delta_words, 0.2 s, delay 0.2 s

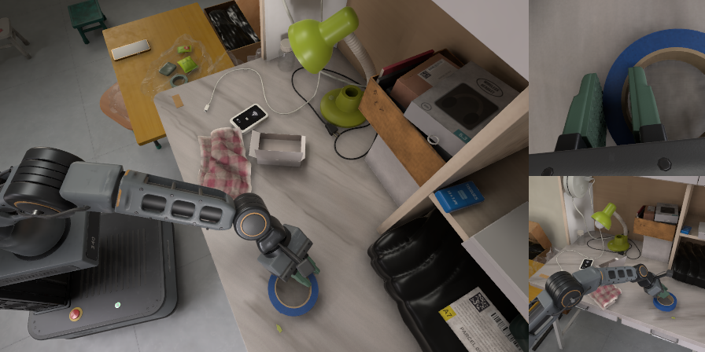R 73 651 101, 60 67 -45, -61 1 -79, 21. Camera 692, -2 89 46, 100 2 0

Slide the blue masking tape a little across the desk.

R right 20 down 15 near 5 tipaway 0 close 21
